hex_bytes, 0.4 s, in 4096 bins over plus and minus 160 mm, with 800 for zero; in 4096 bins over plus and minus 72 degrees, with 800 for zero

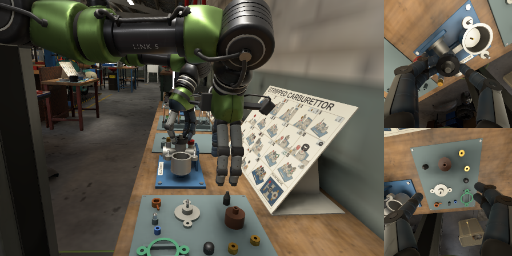R 67 184 399, 0 100 0, 7 0 -100, 99, tips 0 -59 145, 12 57 147, -12 57 147. L -22 226 657, 1 100 0, -62 1 -79, 38, tips 0 29 145, 12 -26 146, -12 -26 147. Base. Camera 331, 2 28 96, 100 -6 0

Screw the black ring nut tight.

8048028038008008003688008008008008008008008008007F97FD7ED80080495BAE48008B882E80075882280074C82A800800800
